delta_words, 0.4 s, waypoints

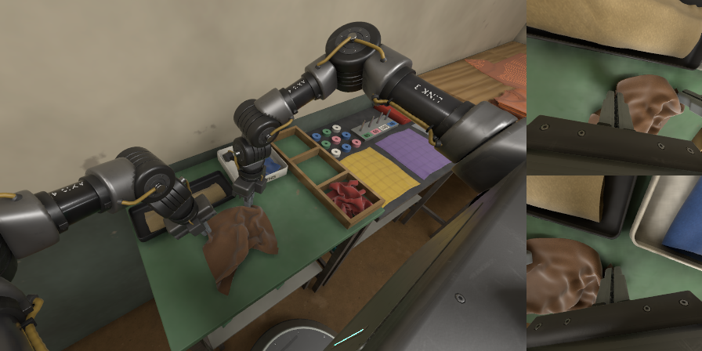R -18 588 426, -4 100 -5, 45 6 89, 2. L -134 591 330, 21 96 17, 81 -27 52, 3. Base. Camera 615, 3 74 67, 100 -5 0

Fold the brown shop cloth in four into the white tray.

R right 7 up 17 away 2 tipnear 1 cw 6 tipleft 2 open 3 L right 0 tipaway 0 close 1 B500500500
